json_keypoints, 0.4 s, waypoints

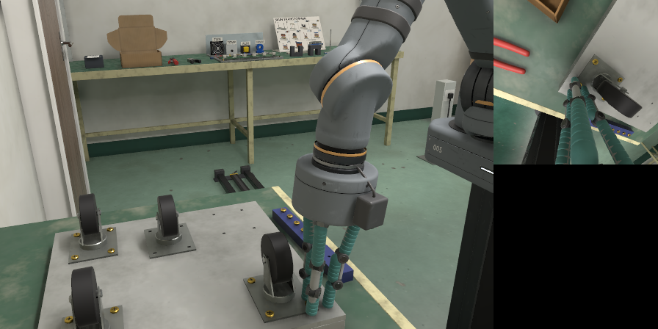R 527 203 826, 10 -2 -100, 97 -21 10, 19. Base. Camera 754 651 1215, -26 -90 -36, -96 29 -2
{"arm": {"points": [515.9, 205.3, 945.0, 508.2, 207.3, 823.7, 546.6, 198.9, 827.5]}, "base": [0.0, 0.0, 0.000]}

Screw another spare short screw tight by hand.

{"arm": {"points": [516.5, 196.7, 945.2, 517.5, 197.1, 824.7, 537.5, 200.6, 826.7]}, "base": [0.0, -0.6, 0.000]}
